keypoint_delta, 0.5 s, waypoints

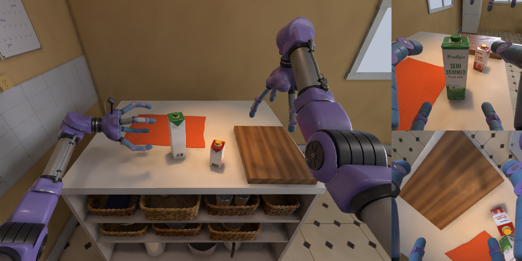R 334 349 643, 11 99 4, -99 11 3, 195, tips 0 -110 179, 109 0 179, 0 109 179, -109 0 179. L -205 438 671, 93 22 30, 37 -69 -63, 156, tips 0 88 179, 88 0 179, 0 -88 179, -88 0 179. Camera 633, 0 57 82, 100 0 0

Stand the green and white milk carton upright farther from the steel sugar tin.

R500500500t500500500m500500500 L561531518498506502498490506t500500501i501500500m500499500r499500500
